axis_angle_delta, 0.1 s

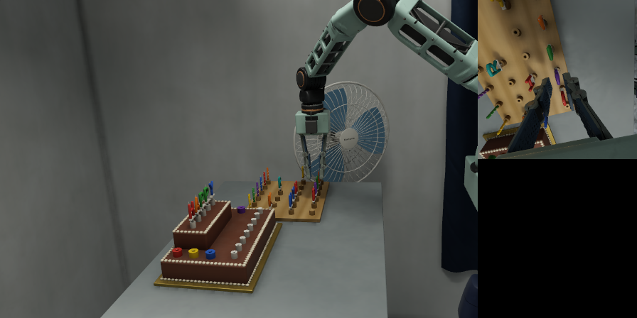R 488 -227 108, 0 1 -100, -100 -1 0, 24. Base. Camera 302 1108 539, 29 -92 -27, -96 -28 -8

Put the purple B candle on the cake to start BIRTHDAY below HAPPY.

position: 0.1 0.0 0.1; rotation: -0.99 -0.14 0.03 0.4
